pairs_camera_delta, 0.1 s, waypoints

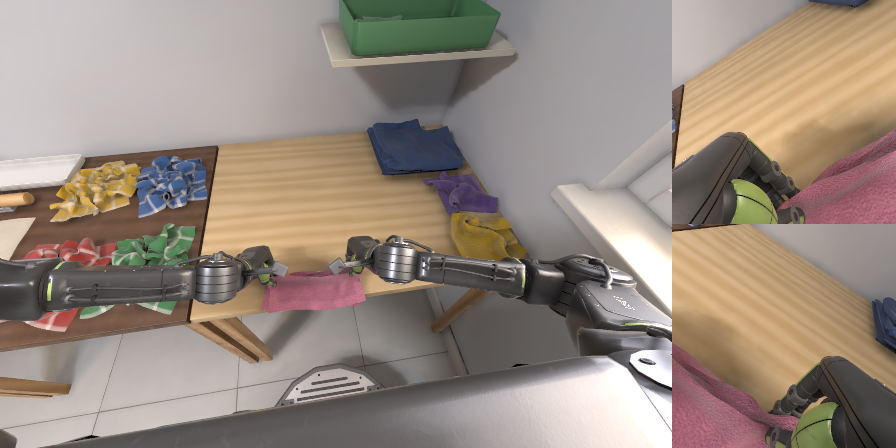R 40 112 666, -16 64 76, -20 -77 60, 2, tips 16 34 125, 23 51 126, 6 51 125, -13 47 122, -27 49 109. L -158 131 653, 18 61 77, 7 77 -63, 4, tips 17 -30 125, 22 -50 126, 2 -49 126, -12 -47 122, -28 -49 109. Base. Head -8 54. Camera 1431, 0 -59 -81

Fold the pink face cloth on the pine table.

R: position x=-6 y=-34 z=+32 rotation rx=+0.7 ry=-0.6 rz=+0.8 grip=-2 thumb thumb_x=+3 thumb_y=+34 thumb_z=-15 index index_x=-4 index_y=-19 index_z=-9 middle middle_x=+0 middle_y=-10 middle_z=-5 ring ring_x=+0 ring_y=+0 ring_z=+0 little little_x=+0 little_y=+0 little_z=+0 | L: position x=-7 y=-33 z=+32 rotation rx=+1.3 ry=-0.3 rz=-0.3 grip=-4 thumb thumb_x=+2 thumb_y=-34 thumb_z=-14 index index_x=-3 index_y=+18 index_z=-9 middle middle_x=+3 middle_y=+10 middle_z=-5 little little_x=+0 little_y=+0 little_z=+0 | base forward=+0 left=+0 turn_left=+0.0 | head pan=-0.4 tilt=+0.0
